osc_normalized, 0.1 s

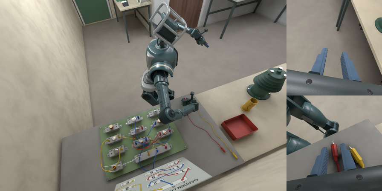R 274 -192 18, -21 73 -65, 96 29 0, 27. L 450 379 207, 74 15 -66, 19 -98 0, 30. Base. Camera 115 -897 1005, -19 57 -80, 98 20 -9

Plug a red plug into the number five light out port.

[0.002, -0.002, -0.006, 0.000, 0.000, 0.000, 0.51, 0.000, 0.000, 0.000, 0.000, 0.000, 0.000, 0.45, 0.000, 0.000, 0.000]
